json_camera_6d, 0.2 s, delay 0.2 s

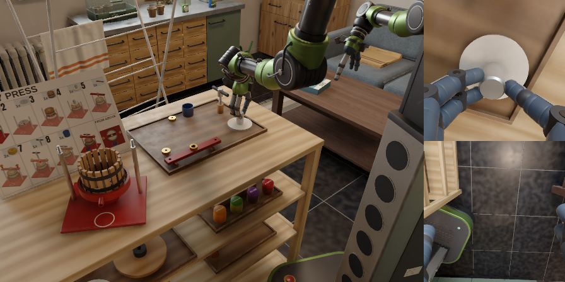R 560 -289 1434, -3 80 60, 71 -40 58, 126, tips 0 -75 146, 12 74 147, -12 74 147. L 111 -109 1315, -1 84 54, 63 -41 66, 20, tips 0 18 145, 12 -19 146, -12 -18 146. Base. Camera 718, 0 -83 -56
{"right": {"position": [0.560, -0.289, 1.434], "rotation": [-0.703, -0.443, 0.557, 0.711, -0.404, 0.575], "gripper": 0.126, "thumb": [0.000, -0.075, 0.146], "index": [0.012, 0.074, 0.147], "middle": [-0.012, 0.074, 0.147]}, "left": {"position": [0.111, -0.109, 1.315], "rotation": [-0.776, -0.349, 0.525, 0.630, -0.412, 0.658], "gripper": 0.020, "thumb": [0.000, 0.018, 0.145], "index": [0.012, -0.019, 0.146], "middle": [-0.012, -0.018, 0.146]}, "base": [0.000, 0.000, 0.000]}

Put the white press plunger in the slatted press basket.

{"right": {"position": [0.560, -0.289, 1.434], "rotation": [-0.703, -0.444, 0.556, 0.711, -0.405, 0.575], "gripper": 0.126, "thumb": [0.000, -0.075, 0.146], "index": [0.012, 0.074, 0.147], "middle": [-0.012, 0.074, 0.147]}, "left": {"position": [0.107, -0.129, 1.298], "rotation": [-0.782, -0.364, 0.507, 0.623, -0.427, 0.655], "gripper": 0.004, "thumb": [0.000, 0.007, 0.141], "index": [0.012, -0.010, 0.143], "middle": [-0.012, -0.008, 0.143]}, "base": [0.000, 0.000, 0.000]}
